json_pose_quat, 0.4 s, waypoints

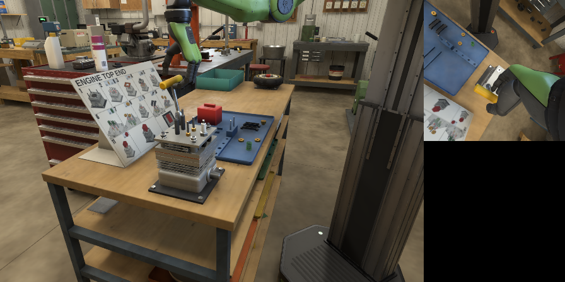R 648 -182 1102, 42 -41 -81, -57 58 -59, 32, tips 15 23 124, 21 70 125, 4 70 125, -12 72 122. Base. Camera 867 502 1240, -40 -82 -42, -90 44 -1
{"arm": {"position": [0.648, -0.182, 1.102], "rotation": [0.124, -0.362, 0.879, -0.284], "gripper": 0.032, "thumb": [0.015, 0.023, 0.124], "index": [0.021, 0.070, 0.125], "middle": [0.004, 0.070, 0.125], "ring": [-0.012, 0.072, 0.122]}, "base": [0.000, 0.000, 0.000]}

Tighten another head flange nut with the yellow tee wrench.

{"arm": {"position": [0.647, -0.182, 1.096], "rotation": [0.124, -0.362, 0.879, -0.283], "index": [0.021, 0.071, 0.126]}}
